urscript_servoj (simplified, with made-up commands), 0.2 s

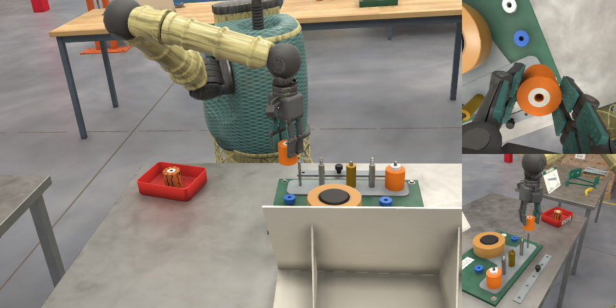R joints 136 31 54 103 -54 -77 118, 704 -102 136, 0 -1 -100, -90 -45 1, 47. Torso joints 460. Camera 1928 -448 754, -89 14 -44, 20 97 -10
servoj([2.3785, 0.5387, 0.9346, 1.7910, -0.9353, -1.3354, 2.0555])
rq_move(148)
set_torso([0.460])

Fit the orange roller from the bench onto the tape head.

servoj([2.3695, 0.4996, 0.9574, 1.7777, -0.9213, -1.3316, 2.0749])
rq_move(170)
set_torso([0.462])
